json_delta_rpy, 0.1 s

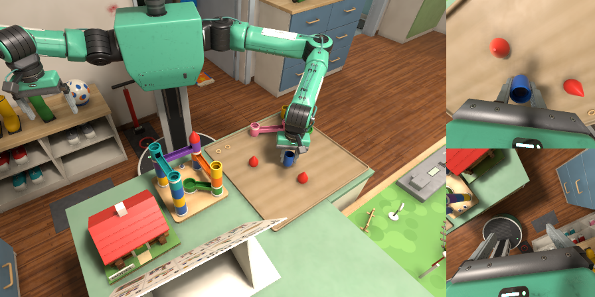R 451 -351 1071, 0 0 -100, 0 -100 0, 110. L 582 388 807, 0 1 -100, -35 -94 0, 37. Base. Camera 1192 1 1561, -68 15 -71, 23 97 -1

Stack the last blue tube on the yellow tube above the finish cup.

{"right": {"position": {"x": -0.4, "y": 0.2, "z": 0.2}}, "left": {"position": {"x": 2.6, "y": -12.4, "z": 16.6}, "rotation": {"roll": 0.0, "pitch": -0.1, "yaw": 0.5}, "grip": 0.24}}
